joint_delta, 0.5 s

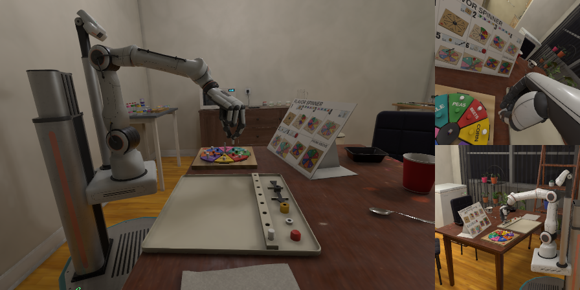R joints 26 -10 115 -32 47 19, 513 -251 149, 0 -2 -100, 70 -72 1, 3, tips 22 53 176, 33 77 178, 9 78 179, -14 61 80, -31 60 72. Torso joints 286. Base. Camera 214 -1045 336, 27 93 -26, 96 -29 -4

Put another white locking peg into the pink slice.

R331465546474507556497t499510497i499497499m500493497r500500500l501500500
